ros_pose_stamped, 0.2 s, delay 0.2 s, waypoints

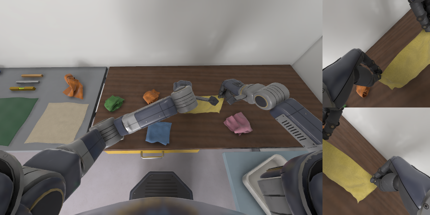R 494 -293 957, 18 4 -98, 96 23 18, 0, tips 12 49 122, 21 45 124, 1 53 126, -13 46 121, -27 49 109. L 488 -112 957, 18 -2 -98, -97 17 -19, 0, tips 13 -39 124, 22 -49 125, 8 -50 125, -13 -47 122, -28 -49 109. Base. Head 0 57. Camera 103 -2 1469, 54 0 -84, 0 -100 0
right_pose: {position: {x: 0.4943, y: -0.2931, z: 0.9573}, orientation: {x: 0.617, y: 0.782, z: 0.070, w: 0.058}}
right_gripper: {position: 0.0000}
right_thumb: {thumb_x: 0.0125, thumb_y: 0.0489, thumb_z: 0.1221}
right_index: {index_x: 0.0213, index_y: 0.0453, index_z: 0.1239}
right_middle: {middle_x: 0.0010, middle_y: 0.0533, middle_z: 0.1264}
right_ring: {ring_x: -0.0127, ring_y: 0.0465, ring_z: 0.1212}
right_little: {little_x: -0.0275, little_y: 0.0487, little_z: 0.1093}
left_pose: {position: {x: 0.4880, y: -0.1118, z: 0.9573}, orientation: {x: -0.642, y: 0.761, z: -0.069, w: 0.063}}
left_gripper: {position: 0.0000}
left_thumb: {thumb_x: 0.0129, thumb_y: -0.0391, thumb_z: 0.1241}
left_index: {index_x: 0.0216, index_y: -0.0485, index_z: 0.1251}
left_middle: {middle_x: 0.0076, middle_y: -0.0497, middle_z: 0.1251}
left_ring: {ring_x: -0.0128, ring_y: -0.0470, ring_z: 0.1215}
left_little: {little_x: -0.0279, little_y: -0.0488, little_z: 0.1091}
base: {forward: 0.0000, left: 0.0000, turn_left: 0.000}
head: {pan: -0.001, tilt: 1.001}

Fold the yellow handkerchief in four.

right_pose: {position: {x: 0.4986, y: -0.2926, z: 0.9576}, orientation: {x: 0.624, y: 0.775, z: 0.074, w: 0.063}}
right_thumb: {thumb_x: 0.0202, thumb_y: 0.0817, thumb_z: 0.1016}
right_index: {index_x: 0.0180, index_y: 0.0266, index_z: 0.1134}
right_middle: {middle_x: 0.0047, middle_y: 0.0392, middle_z: 0.1192}
right_ring: {ring_x: -0.0127, ring_y: 0.0464, ring_z: 0.1212}
right_little: {little_x: -0.0270, little_y: 0.0493, little_z: 0.1093}
left_pose: {position: {x: 0.4971, y: -0.1105, z: 0.9573}, orientation: {x: -0.634, y: 0.767, z: -0.075, w: 0.064}}
left_thumb: {thumb_x: 0.0207, thumb_y: -0.0783, thumb_z: 0.1025}
left_index: {index_x: 0.0177, index_y: -0.0264, index_z: 0.1130}
left_middle: {middle_x: 0.0052, middle_y: -0.0384, middle_z: 0.1189}
left_ring: {ring_x: -0.0128, ring_y: -0.0469, ring_z: 0.1215}
left_little: {little_x: -0.0278, little_y: -0.0488, little_z: 0.1091}
base: {forward: 0.0006, left: 0.0007, turn_left: 0.000}
